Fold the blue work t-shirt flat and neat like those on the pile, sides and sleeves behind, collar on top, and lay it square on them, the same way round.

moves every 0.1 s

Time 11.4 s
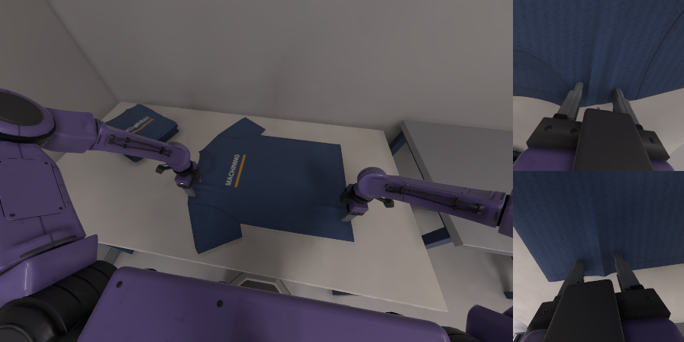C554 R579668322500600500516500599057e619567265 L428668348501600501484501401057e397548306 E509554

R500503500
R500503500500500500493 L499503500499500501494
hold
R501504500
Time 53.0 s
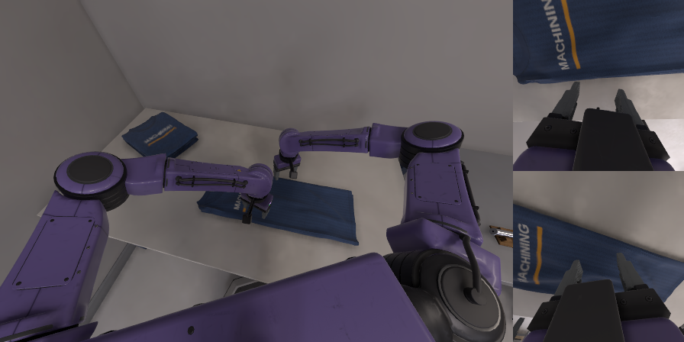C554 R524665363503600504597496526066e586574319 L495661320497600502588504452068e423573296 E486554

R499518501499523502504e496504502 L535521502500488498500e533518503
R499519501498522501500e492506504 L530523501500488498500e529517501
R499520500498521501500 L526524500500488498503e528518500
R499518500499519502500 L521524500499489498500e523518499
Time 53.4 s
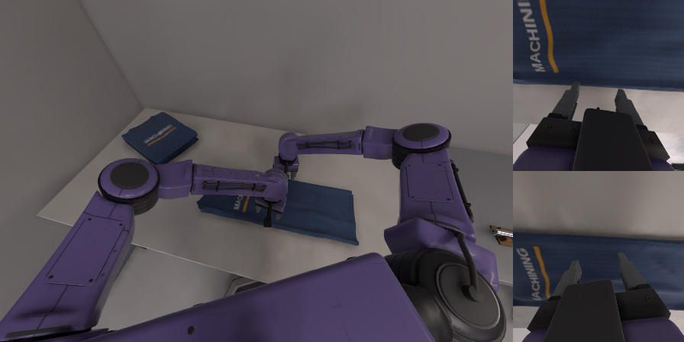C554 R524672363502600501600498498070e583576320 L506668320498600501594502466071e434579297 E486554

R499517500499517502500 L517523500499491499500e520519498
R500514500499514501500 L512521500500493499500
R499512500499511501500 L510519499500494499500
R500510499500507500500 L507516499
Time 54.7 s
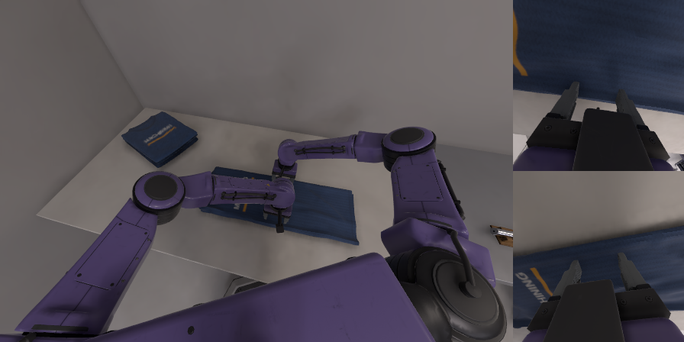C554 R524680363500600500597500477070e580579321 L513681319500600500597500477071e443587295 E486554

R500512500 L500511500
R500512500 L500511500
R500510500 L500510500
R499508500 L500508500
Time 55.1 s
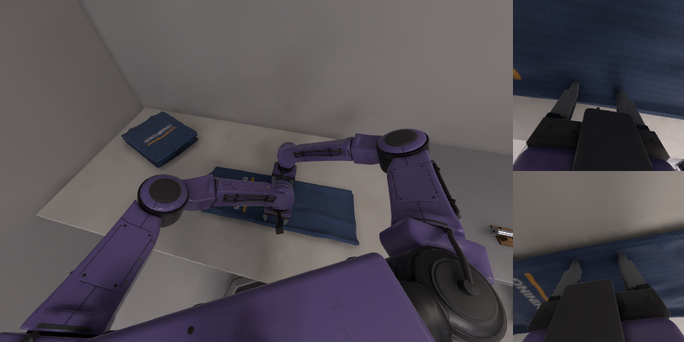C554 R524684363500600500597500477070e579581322 L513684320500600500597500477071e444589295 E486554

R499507500 L500506499
R500506500 L500505499
R500505500 L500504500
hold
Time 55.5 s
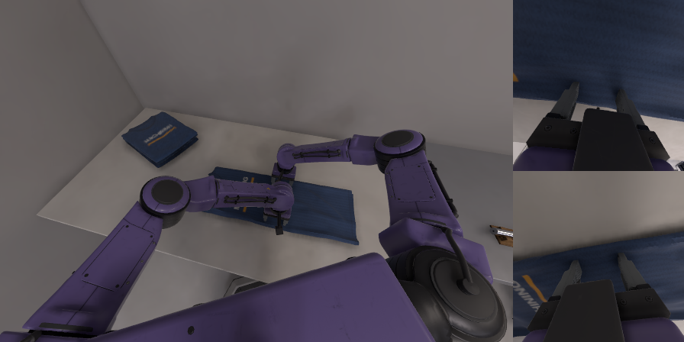C554 R523686364500600501597500477070e578582323 L513686320500600500597500477071e444590295 E486554

hold
hold
L500503500
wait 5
R500503500499500500490 L500503501500500500490
R500503500499500500490
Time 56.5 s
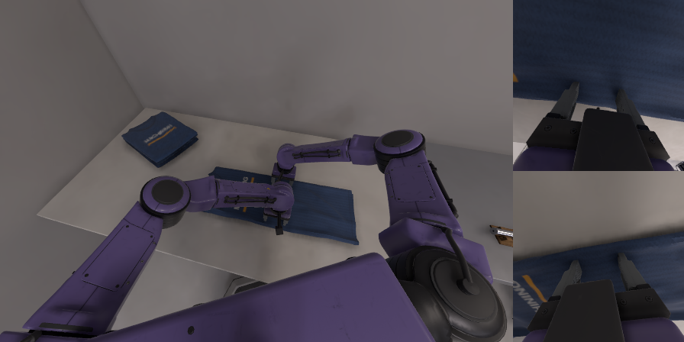C554 R524686364500600501597500477068e578582323 L513686320500600500597500477071e444590295 E486554

hold
L500502500
R501504500
hold
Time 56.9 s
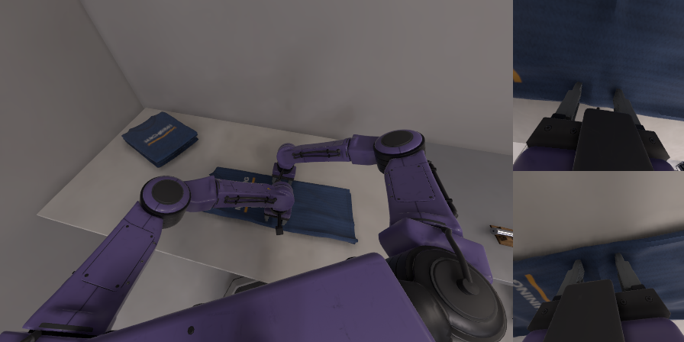C554 R523686364500600500597500477060e578582323 L513686320500600500597500477061e444590295 E486554

R501503499500500500490 L499503501499500500490
hold
R501504500
hold
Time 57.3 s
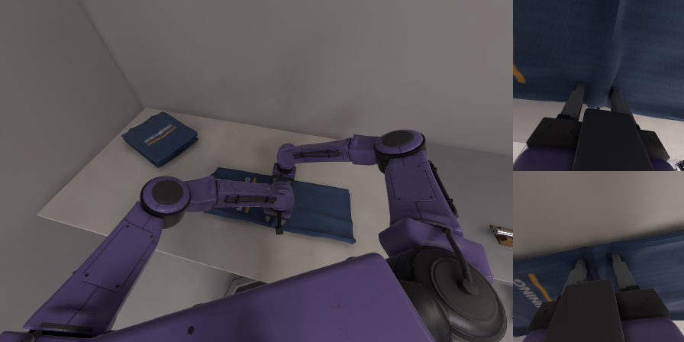C554 R523686363500600501597500477050e578582323 L513686320500600500597500477051e444590295 E486554

R501504500500500500490 L499503501500500500490
hold
L500503501500500500497
hold
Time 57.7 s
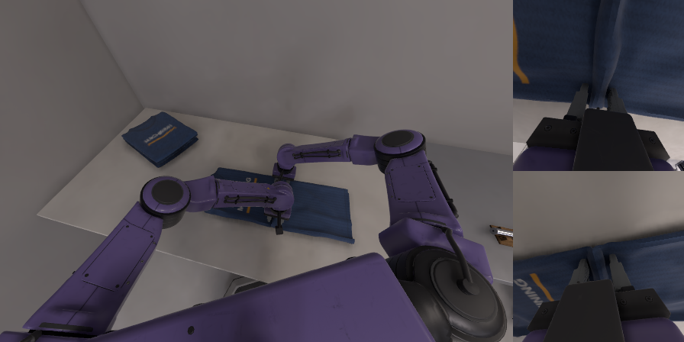C554 R523686364500600501597500477040e578582323 L513686320500600500597500477039e444590295 E486554

R501504500499500500490 L500503501500500500490
L499503501500500500490
R501504500499500500497
hold
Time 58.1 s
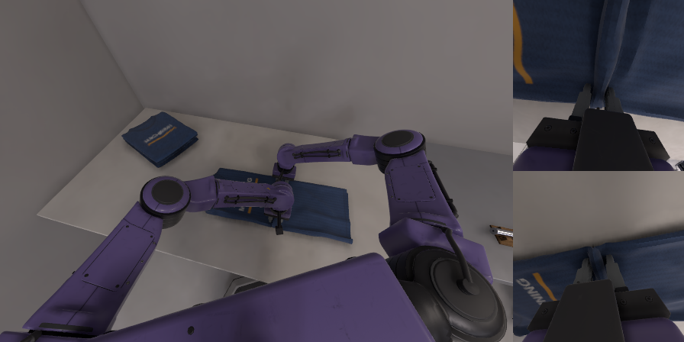C554 R523686364500600500597500477029e578582323 L513686320500600500597500477029e444590295 E486554

R501504500500500500490 L499503501500500500490
hold
R501503500
hold
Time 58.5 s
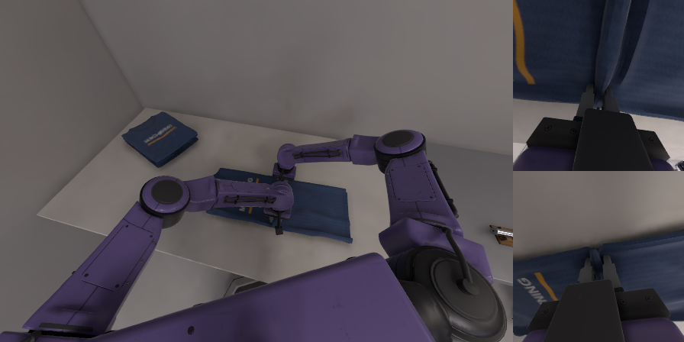C554 R523686364500600501597500477020e578582323 L513686320500600500597500477020e444590295 E486554

R501504500500500500490 L500503500500500500490
R501504500500500500490 L500503500500500500490
R501504500499500500494 L500503500500500500493
R501504500499500500494 L500503500500500501493
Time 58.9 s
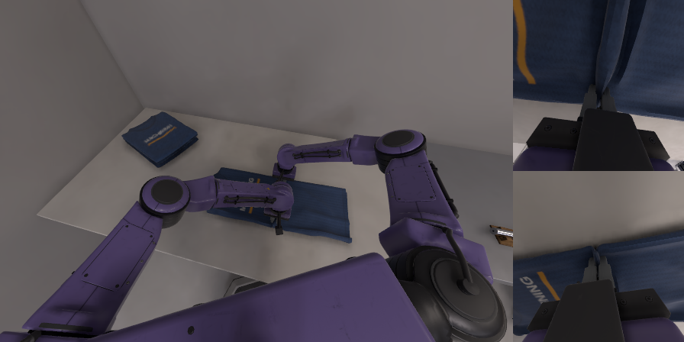C554 R523686363500600501597500477007e579582323 L513686320500600500597500477011e444590295 E486554

L500503501499500501495
L500504501499500500495
L500503501500500500495
hold
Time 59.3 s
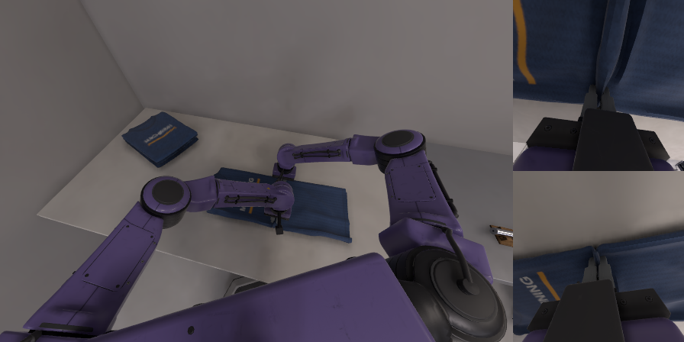C554 R523686363500600500597500478007e578582323 L513686320500600500597500477011e445590295 E486554

R501503501 L499503501500500500500
hold
hold
R501502501500501500500 L499502500
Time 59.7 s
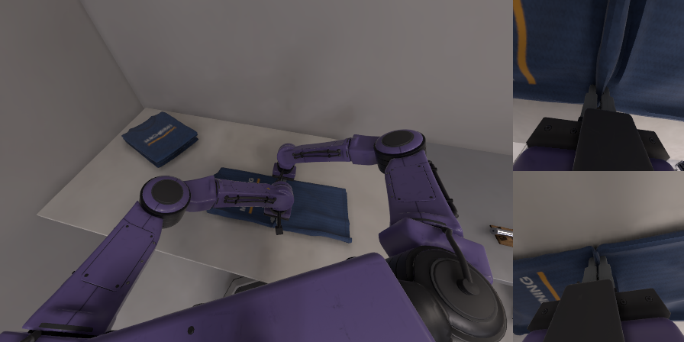C554 R523686363500600500597500478007e578582323 L513686320500600500597500477011e444590295 E486554

R501500501 L498500501
R499497501 L497497501
R497494502 L495493501500500501500
R495490502 L493489501
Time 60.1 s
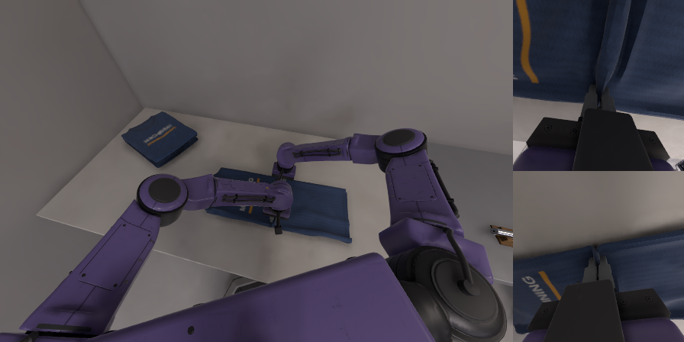C554 R523684363500600500597500477007e578581322 L512684319500600500597500477011e443589295 E486554

R493486502500500501500 L492486502500499502500
R490482502 L490483502
R488480503500500502500 L488481503500500502500
R485478503501500502500 L486478503500500502500
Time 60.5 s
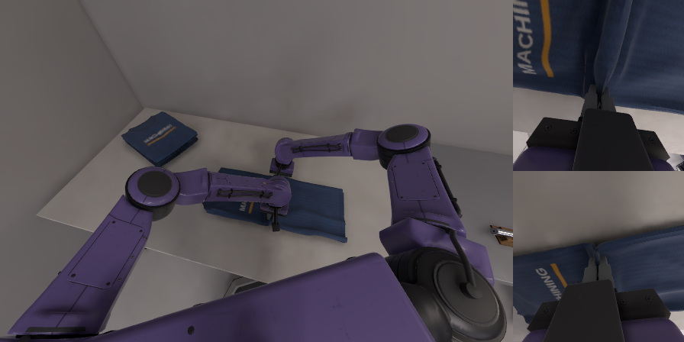C554 R519678364498600500597502477007e578579323 L509678320498600500597502477011e440584296 E486554

R483476504501500502500 L483476504500500503500e484483502
R480473504501500503500e498491502 L480473504501500503500
R478471505501500503500 L478472505501500503500
R475470505501500504500 L475471505501500504500
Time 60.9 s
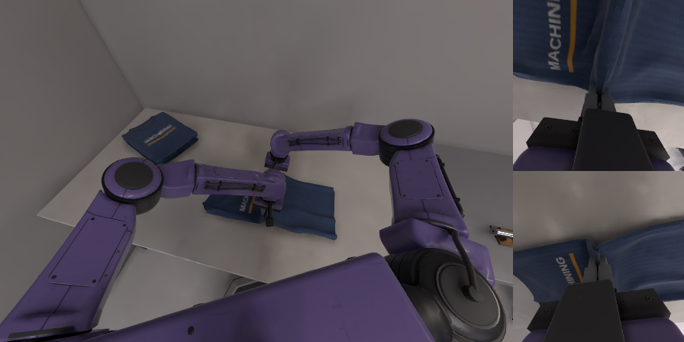C554 R513669366495600501597505477007e577575323 L502669322495600502597505477011e434578297 E486554

R473470506501500504500 L474470506500500505500
R471469507501500505500 L472469506500500505500
R471470506501500505500e489492503 L471469506500500505500e480476497
R470469507501500505500e489492503 L470469506501500505500e479479496
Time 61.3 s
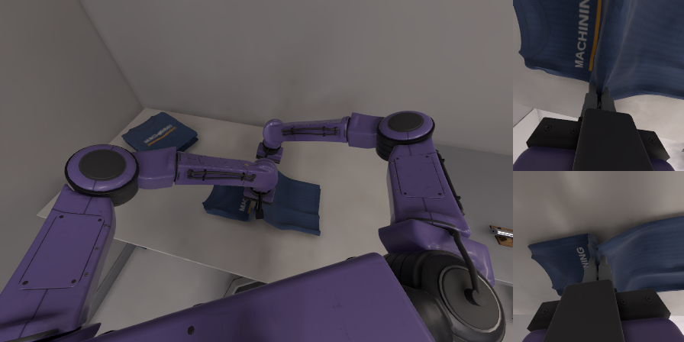C554 R502658368489599503597511477007e573571324 L492658324490599502597511477011e428568296 E486554

R470470506501501505500e488493503 L470470506501500505500
R470470506501500505500e487492503 L470470506501500505500
R471470506501500505500e488491502 L470470506501500506500
R471469506501500505500e487491502 L471470506501500506500
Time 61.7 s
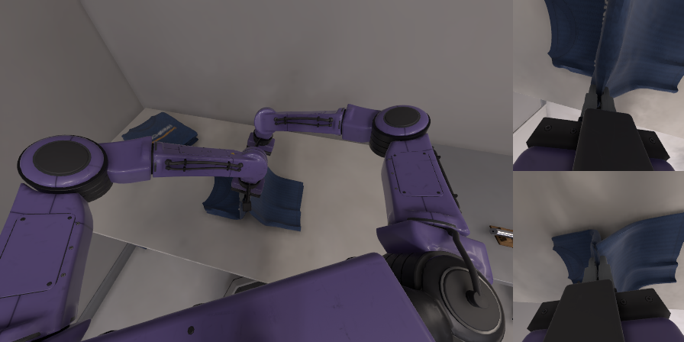C554 R492648370484599504596517477007e569569325 L481648326484599504596516477011e420561294 E486554

R471470506501500505500e486492502 L471470506501500506500
R470469505502500505500e486493502 L471470505501500506500
R470469505502500506500e485491502 L470469505501500506500
R469470504502500506500e484493502 L469470504501500506500
